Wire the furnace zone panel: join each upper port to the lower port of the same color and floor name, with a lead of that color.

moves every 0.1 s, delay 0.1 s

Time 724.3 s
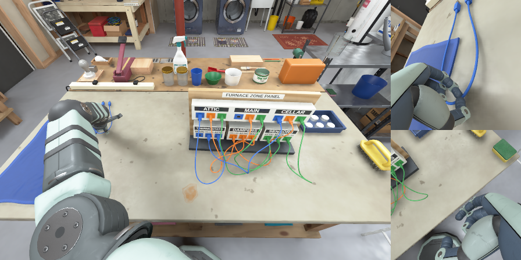C548 R623580277422558524562572531019t514517591i514561592m505536562r492534556e604526199 L377665391500600500581500441000t515469591i517457592m505462553r491464547e418573325 E531549

L521497490500497500500
L524497489500496500500
L525497488500496500500
L525497488500497500500
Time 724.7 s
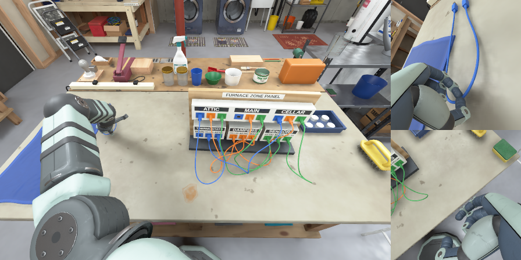C548 R623581277422558524562572531019t514517591i514561592m505536562r492534556e604526199 L386665388500600500583500445000t515469591i517457592m505462553r491464547e419568325 E531549

L526498489500497500500
L525498489500496500500
L525498487500496500500
L524498486500497500500
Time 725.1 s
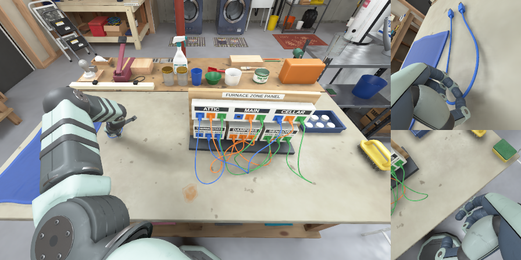C548 R623581277422558524562572531019t514517591i514561592m505536562r492534556e604526199 L397664384500600500586500450000t515469591i517457592m505462553r491464547e421564326 E531549

L521498482500497500500
L518498478500497500500
L515499475500497500500
L513499472
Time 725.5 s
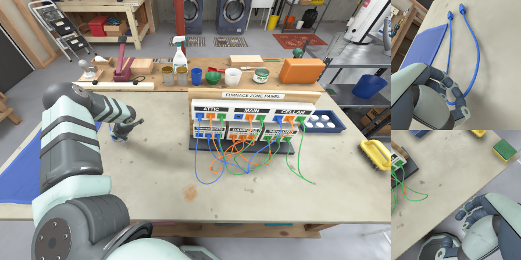C548 R623581277422558524562572531019t514517591i514561592m505536562r492534556e604526199 L407664376500600500589500454000t515469591i517457592m505462553r491464547e422561326 E531549

L513499470500498500500
L513499470500498500500e495499497
L512500470500498500500e496500498
L511500470500498500500
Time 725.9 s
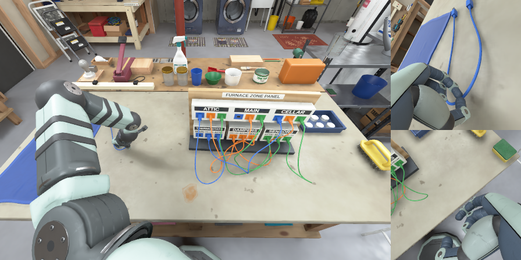C548 R623581277422558524562572531019t514517591i514561592m505536562r492534556e604526199 L413664364500600500590500457000t515469591i517457592m505462553r491464547e420559325 E531549

L511499471
L510499472500499500500
L508500472
L507500472
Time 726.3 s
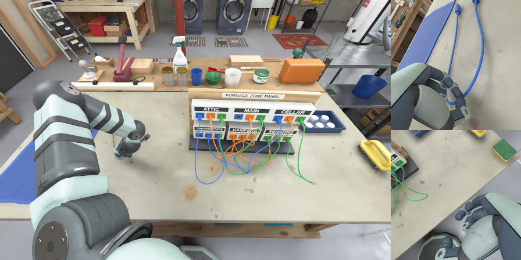C548 R623581277422558524562572531019t514517591i514561592m505536562r492534556e604526199 L418664352500600501591500459000t515469591i517457592m505462553r491464547e420558325 E531549

L506501472
L505501472
L506500472500501499500
L505500473
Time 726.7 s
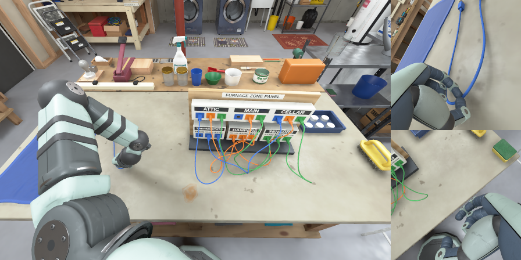C548 R623581277422558524562572531019t514517591i514561592m505536562r492534556e604526199 L421665340500600501591501459000t515469591i517457592m505462553r491464547e422559326 E531549

L504501475
L504501479
L503500484e516502507
L502500490499500500500e516498506
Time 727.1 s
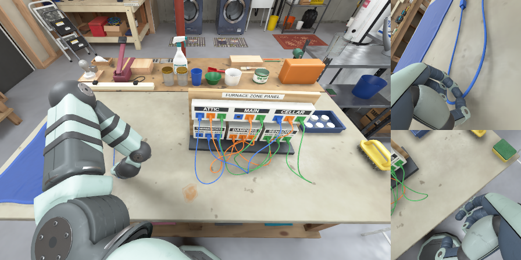C548 R623581277422558524562572531019t514517591i514561592m505536562r492534556e604526199 L424665329500600501591500458000t515469591i517457592m505462553r491464547e426561329 E531549

L501500494e511497504
Le504500501
hold
hold
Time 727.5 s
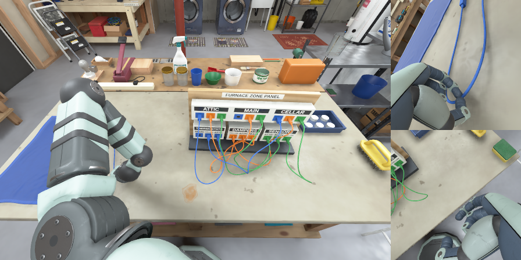C548 R623581277422558524562572531019t514517591i514561592m505536562r492534556e603526199 L424665326500600500591500458000t515469591i517457592m505462553r491464547e430560330 E531549

hold
hold
L499500500
hold
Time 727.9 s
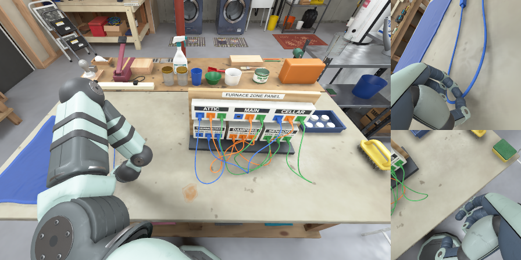C548 R623580277422558524562572531019t514517591i514561592m505536562r492534556e603526199 L424665326500600500591500458000t515469591i517457592m505462553r491464547e430560330 E531549

L499500500501500500500
hold
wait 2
Lt500496498i500503497m500500502r500500501
Lt500503499i499494499m500501506r500501504
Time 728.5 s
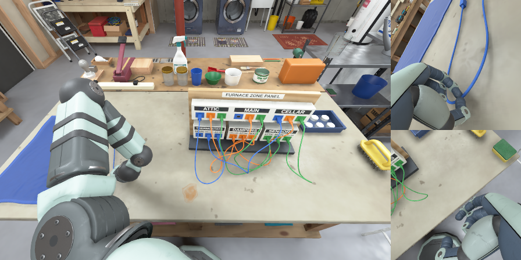C548 R623580277422558524562572531019t514517591i514561592m505536562r492534556e603526199 L424665327500600501591500458000t515469591i517457592m505462553r491464547e430560330 E531549

Lt499509500i498486500r500502508
Lt499511501i497486500m500500505
Lt499508500m500500505
Lt500503500
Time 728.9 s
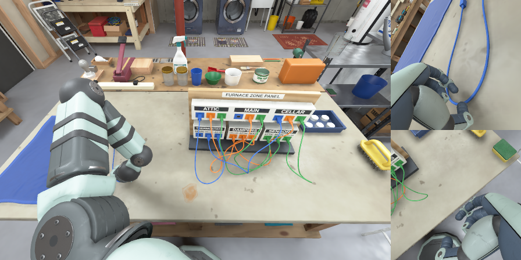C548 R623580277422558524562572531019t514517591i514561592m505536562r492534556e604526199 L424665327500600501591500458011t514478591i514444591m505463559r492466554e430560330 E531549

Li500499500r500500501
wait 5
L499497499
L499493499
L499488499
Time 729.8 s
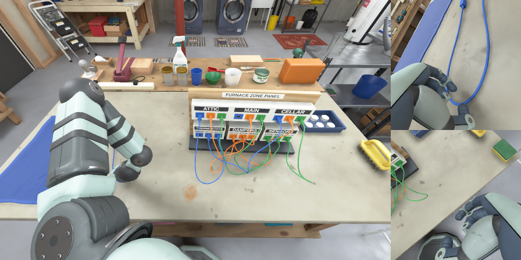C548 R623580277422558524562572531019t514517591i514561592m505536562r492534556e603526199 L424665327500600501591500458013t514479591i514442591m505463563r492466556e430560330 E531549

L499484499t500502500i500499500
L499481502501499501500t499504500i499496500e502481496
L498481506502497502500e511478498
L498484512503493503500e515482500
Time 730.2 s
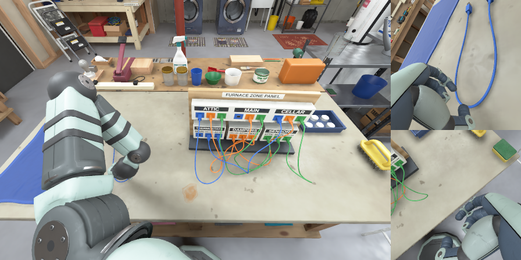C548 R623580277422558524562572531019t514517591i514561592m505536562r492534556e604526199 L424658327500600501591501458016t514481591i514441591m505463563r492466556e429554328 E531549

L497488518505490504500t500501500
L495492523507488505500
L494495526508486505500e526496506
L494496528508485505500e528498506
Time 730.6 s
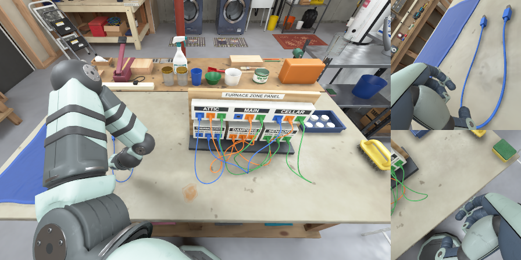C548 R623581277422558524562572531019t514517591i514561592m505536562r492534556e603526199 L422653335493599508596509472019t514483591i514438591m505463563r492466556e435549329 E531549

L495496528509485504500
L496496528510486503500
L495496528510486503500
L494497527510486503500
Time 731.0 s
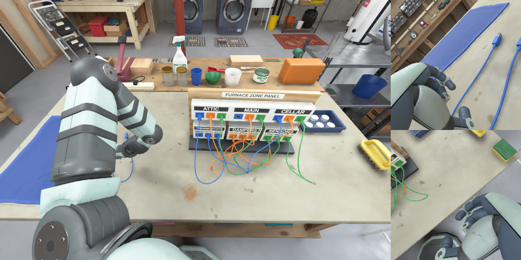C548 R623580277422558524562572531019t514517591i514561592m505536562r492534556e603526199 L420651348484597518598517496019t514483591i514438591m505463563r492466556e443549331 E531549

L494497528510486502500
L494496528511486501500
L495496528511486500500
L494496528511487499500e512509504
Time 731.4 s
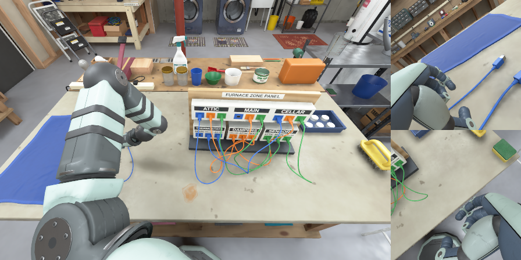C548 R623580277422558524562572531019t514517591i514561592m505536562r492534556e603526199 L417649361476593528596519521019t514483591i514438591m505463563r492466556e447552332 E531549

L494496528512487499500e515507503
L495496528512487498500
L495496528512487497500
L494497525511489497500
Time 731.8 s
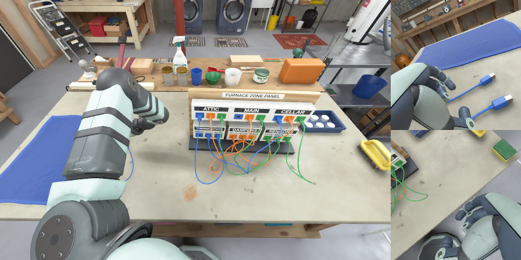C548 R623581277422558524562572531019t514517591i514561592m505536562r492534556e603526199 L415648374470587538590512543019t514483591i514438591m505463563r492466556e451556334 E531549

L494497521509491498500
L496497516507493498500
L498498510505496498500
L499499504
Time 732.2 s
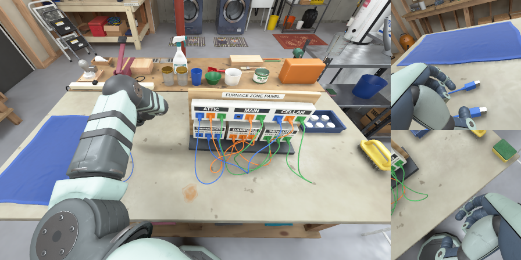C548 R623581277422558524562572531019t514517591i514561592m505536562r492534556e603526198 L412646385467583546582502557019t514483591i514438591m505463563r492466556e453561335 E531549

hold
hold
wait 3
L499499498
hold
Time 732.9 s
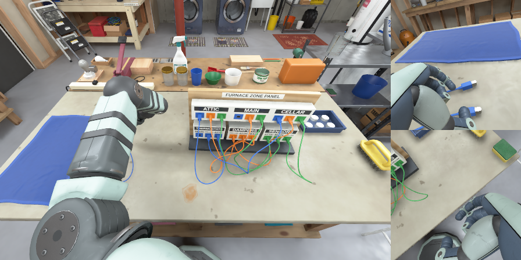C548 R623581277422558524562572531019t514517591i514561592m505536562r492534556e603526198 L412646386467582547582500557019t514483591i514438591m505463563r492466556e452562335 E531549

hold
hold
L499501498500501500500
L499502497500503501500
L498505496500507501500
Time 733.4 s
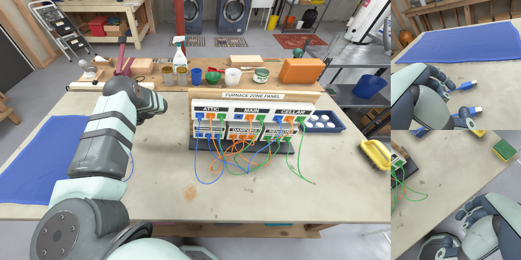C548 R623581277422558524562572531019t514517591i514561592m505536562r492534556e603526198 L412647385468582547583500556019t514483591i514438591m505463563r492466556e452562335 E531549

L497508496500510500500
L496510495500512500500
L496512494500514500500
L497514494500512500500
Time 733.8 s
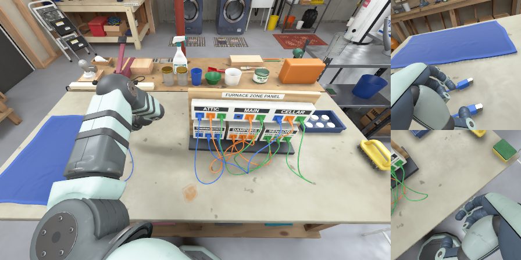C548 R623581277422558524562572531019t514517591i514561592m505536562r492534556e603526199 L411651384475582552590501543019t514483591i514438591m505463563r492466556e449560334 E531549

L498516495500510499500
L498517496500506499500
L498517497500503499500
L499513499
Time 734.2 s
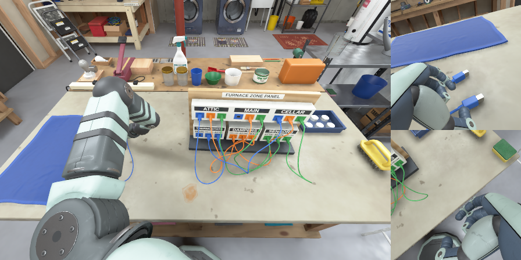C548 R623581277422558524562572531019t514517591i514561592m505536562r492534556e604526199 L411658383482582554595500531019t514483591i514438591m505463563r492466556e446562334 E531549

L500508499500501500500
L500503499
hold
hold
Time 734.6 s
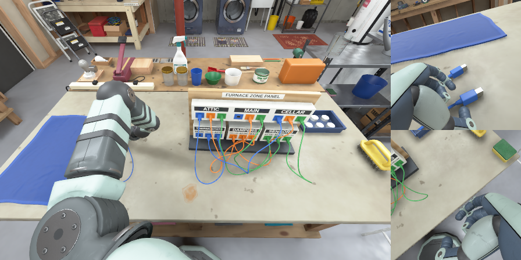C548 R623581277422558524562572531019t514517591i514561592m505536562r492534556e603526199 L411661383483582555596500530019t514483591i514438591m505463563r492466556e447565335 E531549

Lt500498500i500502500
L499500500t500499500i500501500
L498501500t501495499i501504499m500500499r500500499
L497503500t500499500i500501500m500500499r501500500
L496503500501500500500t500497499i500504499r500500499
L496503500t500501500i500500501m500500501r500500501
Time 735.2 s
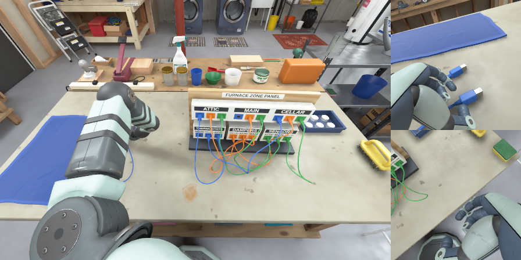C548 R623581277422558524562572531019t514517591i514561592m505536562r492534556e603526199 L410662383483582555595500530015t514480590i514441591m505463562r492466555e447566335 E531549

L496503500t500499500i500502500m500500501r499500500
L496504500t500501501i500499501
L496504500i500499500
L496504500t500501500
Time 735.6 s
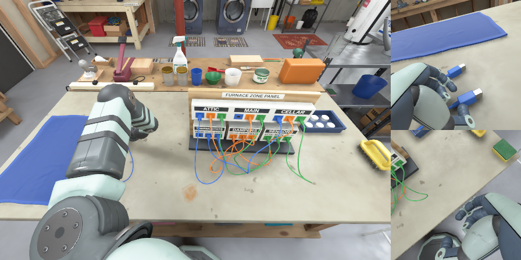C548 R623581277422558524562572531019t514517591i514561592m505536562r492534556e603526199 L408664384483582555595500530014t514479590i514442591m505463563r491466555e446568335 E531549

L497503501r501500500
L498504500
L499505499
L499504499
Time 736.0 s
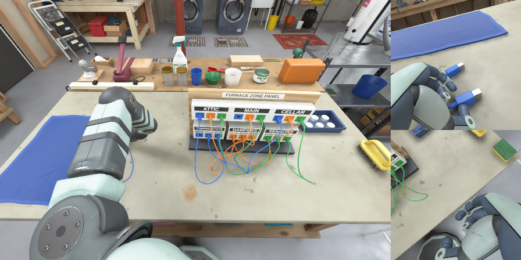C548 R623581277422558524562572531019t514517591i514561592m505536562r492534556e604526199 L407666384483582555595500530015t514480590i514441591m505463563r492466555e446570335 E531549

L500504499
L500504499
hold
L499500499
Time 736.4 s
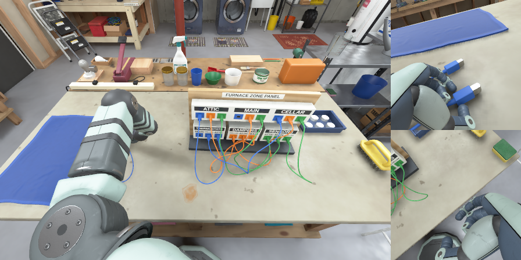C548 R623581277422558524562572531019t514517591i514561592m505536562r492534556e603526199 L407668384483582555595500530015t514480590i514441591m505463563r492466555e447572335 E531549

L499500499t500499500i500502500
Lt501495500i501505500
hold
Li500505500
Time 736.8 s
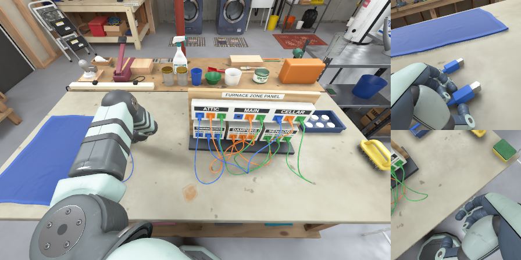C548 R623581277422558524562572531019t514517591i514561592m505536562r492534556e603526199 L407668384483582555595500530011t514478590i515444592m505463563r492466555e446572335 E531549

Lt500498500i500505500
Li501505500
Lt500498500i501505500
Lt500497500i501505500
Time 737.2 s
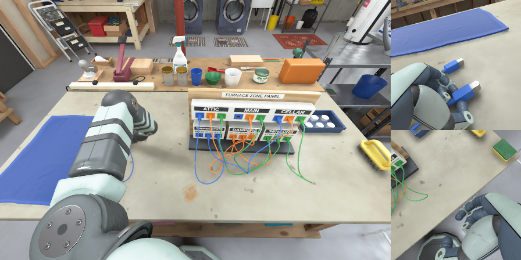C548 R623581277422558524562572531019t514517591i514561592m505536562r492534556e603526199 L407668384483582555595500530006t515475590i515450592m505463563r492466555e447572335 E531549

Lt500502500i500505500
Lt500497499i500503498m500500499
Lt500493497i501507496m500500497r500500498
Lt501490496i502508495
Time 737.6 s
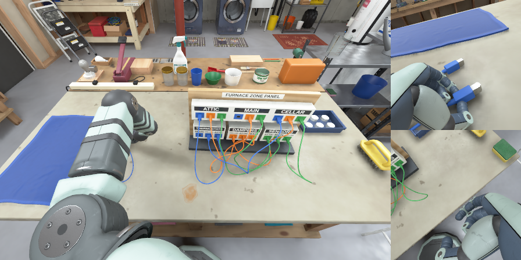C548 R623581277422558524562572531019t514517591i514561592m505536562r492534556e603526199 L407668384483582555595500530004t515475591i515453592m505463562r492466555e447572335 E531549

Lt500492497i501507496m500500497r500500497
Lt501493498i501506497m500500497
Lt501492497i501507496r500500498
Lt500495498i501505498m500500497r500500498
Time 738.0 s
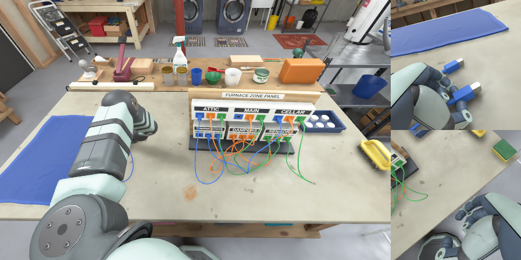C548 R623581277422558524562572531019t514517591i514561592m505536562r492534556e603526199 L407668384483582555595500530003t515474591i515452592m505463558r492466552e447572335 E531549

Lr500500498
Lm500500497r500500498
Li501505497r500500498
hold
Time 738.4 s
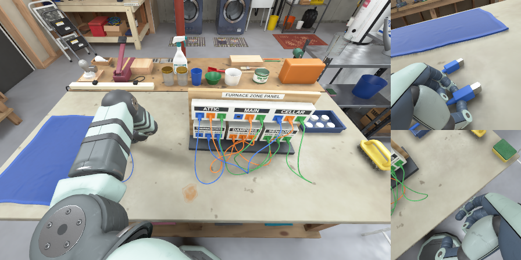C548 R623581277422558524562572531019t514517591i514561592m505536562r492534556e603526199 L407668384483582555595500530003t515474591i516452592m505463555r492466550e447572335 E531549

hold
L500497499m500499499r499499499
L500495499
L499494499
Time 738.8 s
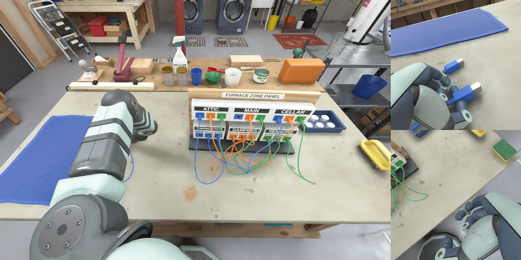C548 R623581277422558524562572531019t514517591i514561592m505536562r492534556e603526199 L407668384483582555595500530003t514474591i516452592m505463554r492465548e447572335 E531549

L499493499
L499493499
L500494499
L500494499
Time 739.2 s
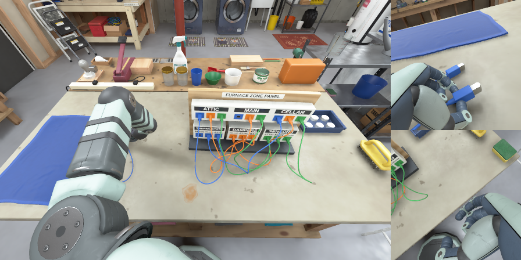C548 R623581277422558524562572531019t514517591i514561592m505536562r492534556e603526199 L407665384483582555596500530004t514474590i516452592m505462553r491465548e446569335 E531549

L500494499
L499493499
L499493499
L499494499
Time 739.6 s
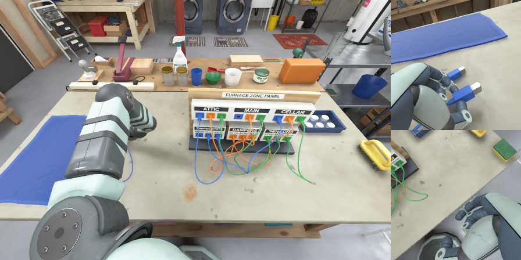C548 R623581277422558524562572531019t514517591i514561592m505536562r492534556e603526199 L407663384483582555596500530004t514474590i516452592m505462553r491465548e445567335 E531549

L500494499
L500496499
hold
hold
